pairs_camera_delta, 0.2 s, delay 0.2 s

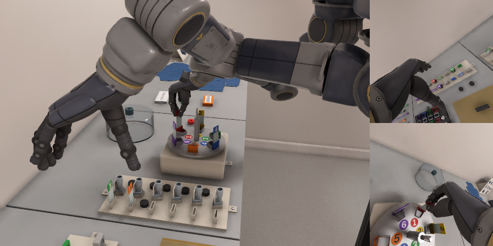R -20 -35 1098, -6 88 47, -76 -35 55, 0, tips 15 40 124, 24 53 125, 6 53 125, -10 42 56, -22 41 51. L -129 49 467, -1 90 44, 98 9 -16, 96, tips 15 12 123, 21 -106 124, 4 -106 125, -13 -107 122, -28 -104 102. Base. Camera 612, 1 -90 -44

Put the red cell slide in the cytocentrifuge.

R: position x=+1 y=+11 z=+5 rotation rx=+0.0 ry=+0.1 rz=+0.0 thumb thumb_x=+1 thumb_y=+12 thumb_z=-4 index index_x=-1 index_y=-6 index_z=-2 middle middle_x=-1 middle_y=-6 middle_z=-3 ring ring_x=+0 ring_y=+0 ring_z=+0 little little_x=+0 little_y=+0 little_z=+0 | L: position x=+0 y=+0 z=+0 rotation rx=+0.0 ry=+0.0 rz=+0.0 | base forward=+0 left=+0 turn_left=+0.0
